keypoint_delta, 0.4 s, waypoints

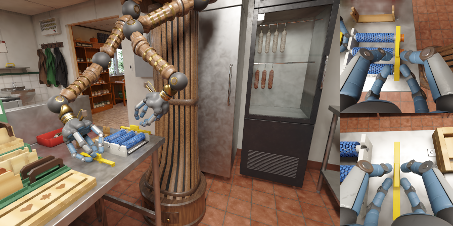R -330 359 681, 62 71 -33, -78 50 -39, 33, tips 0 -26 179, 27 0 179, 0 27 179, -27 0 179. L -150 268 877, -66 69 31, -11 -49 86, 34, tips 0 25 178, 25 -3 178, 2 -29 177, -24 1 177. Base. Camera 390, -1 26 96, 100 3 0

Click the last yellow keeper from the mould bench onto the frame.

R501501500489507494511492505t500508500i491500499m500494499r504500500 L587485468463482478506514441t500514501i515502501m498486502r484499502 B500500500
